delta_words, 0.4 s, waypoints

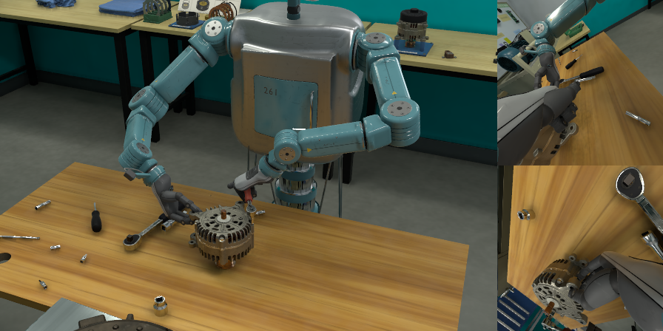R -144 828 1254, 87 -1 -49, 1 100 0, 7, tips 19 38 123, 22 67 126, 4 53 121. L -3 858 1328, 7 99 14, 100 -7 2, 0, tips 54 -100 78, 24 -43 57, 5 -40 53. Base. Camera 958, -1 48 87, 100 1 0

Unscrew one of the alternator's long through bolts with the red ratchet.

R right 1 down 4 away 1 tipaway 0 close 7t504530484i499481494m500500500 L right 75 near 27 tipaway 1 cw 38t500500500i500496498m500494499 B500500500
